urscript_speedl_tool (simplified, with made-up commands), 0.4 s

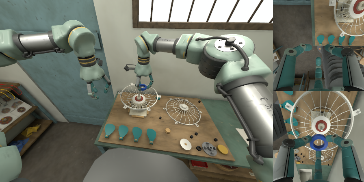R 36 336 445, 0 100 -1, 55 0 84, 45, tips 0 -29 146, 26 16 146, -28 16 147. L -185 296 341, 1 100 1, 92 -1 40, 42, tips 0 29 146, 25 -15 146, -26 -14 146. Base. Camera 595, 0 64 77, 100 0 0

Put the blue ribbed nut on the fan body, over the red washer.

right: speedl(in_tool([0.022, 0.004, 0.172, 0.00, 0.01, -0.36]), a=5)
right: rq_move(201)
right: set_thumb([0.000, 0.000, 0.000])
right: set_index([0.000, 0.000, 0.000])
right: set_middle([0.000, 0.000, 0.000])
left: speedl(in_tool([0.000, 0.002, 0.000, 0.00, 0.00, 0.00]), a=5)
left: rq_move(179)
left: set_thumb([0.000, 0.000, 0.000])
left: set_index([0.000, 0.000, 0.000])
left: set_middle([0.000, 0.000, 0.000])
set_base([0.000, 0.000, 0.000])
